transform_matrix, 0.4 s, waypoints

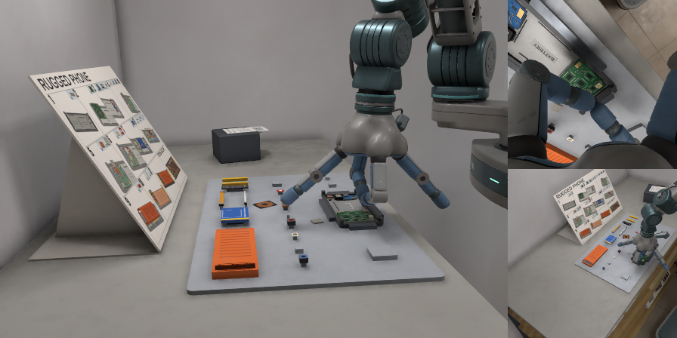R 415 189 27, 8 1 -100, -11 99 0, 1, tips 0 -9 128, 126 0 136, 0 10 128, -125 0 137. Camera 524 933 286, 9 -97 -24, -100 -8 -4
matrix: -0.990 -0.113 0.079 0.415 -0.113 0.994 0.007 0.189 -0.080 -0.002 -0.997 0.027; gripper: 0.001; thumb: 0.000 -0.009 0.128; index: 0.126 0.000 0.136; middle: 0.000 0.010 0.128; ring: -0.125 0.000 0.137

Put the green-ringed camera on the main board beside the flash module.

matrix: -0.984 -0.113 0.134 0.416 -0.112 0.994 0.014 0.188 -0.135 -0.001 -0.991 0.007; gripper: 0.000; thumb: 0.000 -0.007 0.125; middle: 0.000 0.005 0.123; ring: -0.126 0.000 0.137
